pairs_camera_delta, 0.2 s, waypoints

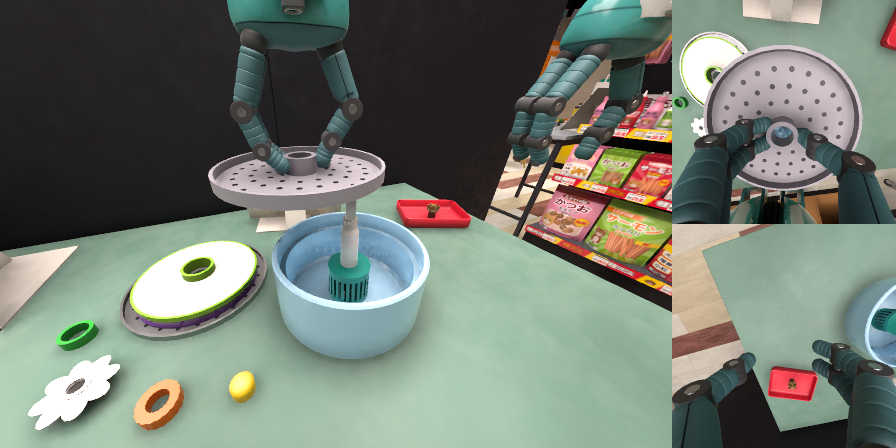R 268 -91 267, 0 86 50, -98 9 -16, 62, tips 0 -40 146, 12 39 147, -12 39 147. L -35 -71 229, 0 86 51, 98 -9 16, 25, tips 0 21 145, 12 -21 146, -12 -20 146. Base. Head -11 30. Camera 250, 0 -87 -50

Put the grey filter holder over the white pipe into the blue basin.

R: position x=+0 y=+0 z=+0 rotation rx=+0.0 ry=+0.0 rz=+0.1 grip=+1 thumb thumb_x=+0 thumb_y=+0 thumb_z=+0 index index_x=+0 index_y=+0 index_z=+0 middle middle_x=+0 middle_y=+1 middle_z=+0 | L: position x=+41 y=+4 z=-5 rotation rx=+0.0 ry=+0.1 rz=-0.1 grip=-15 thumb thumb_x=+0 thumb_y=-16 thumb_z=-6 index index_x=+0 index_y=+13 index_z=-4 middle middle_x=+0 middle_y=+12 middle_z=-4 | base forward=+0 left=+0 turn_left=+0.0 | head pan=+0.1 tilt=-0.1
